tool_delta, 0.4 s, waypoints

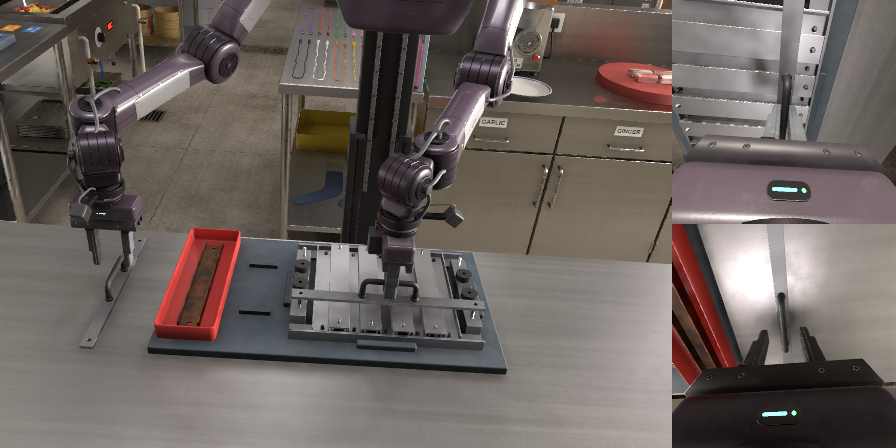R -357 672 937, 0 100 0, -100 0 2, 44. L 134 645 853, 0 100 0, -1 0 -100, 9. Base. Camera 739, 3 52 85, 100 -7 0

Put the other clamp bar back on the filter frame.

R500500510500500498500 L499500505500500500491 B500500500
